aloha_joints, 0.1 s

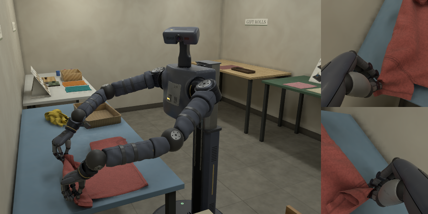R joints 74 28 -87 72 -126 44 -143, 701 -104 77, 9 4 -100, 94 34 10, 0, tips 14 35 125, 22 49 125, 2 51 127, -12 47 122, -28 49 110. L joints 62 24 -42 40 81 -64 -55, 722 231 70, 6 -8 -100, -61 78 -10, 0, tips 15 -38 125, 22 -53 126, 3 -51 127, -13 -47 122, -28 -49 109. Torso joints 693. Base. Camera 905 1227 724, -48 -83 -30, -87 50 -1
[1.082, 0.419, -0.727, 0.701, 1.407, -1.108, -0.965, 0.00, 0.015, -0.038, 0.125, 0.022, -0.053, 0.126, 0.003, -0.051, 0.127, -0.013, -0.047, 0.122, -0.028, -0.049, 0.109, 1.296, 0.485, -1.527, 1.255, -2.198, 0.766, -2.497, 0.00, 0.014, 0.035, 0.125, 0.022, 0.049, 0.125, 0.002, 0.051, 0.127, -0.012, 0.047, 0.122, -0.028, 0.049, 0.110, 0.693, 0.000, 0.000, 0.000]

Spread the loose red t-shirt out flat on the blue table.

[1.084, 0.413, -0.726, 0.687, 1.406, -1.101, -0.975, 0.00, 0.021, -0.080, 0.101, 0.019, -0.030, 0.115, 0.005, -0.036, 0.119, -0.013, -0.048, 0.122, -0.028, -0.049, 0.109, 1.293, 0.484, -1.528, 1.250, -2.203, 0.760, -2.495, 0.00, 0.020, 0.077, 0.103, 0.018, 0.027, 0.114, 0.005, 0.036, 0.118, -0.012, 0.047, 0.122, -0.028, 0.049, 0.110, 0.693, 0.000, 0.000, 0.000]
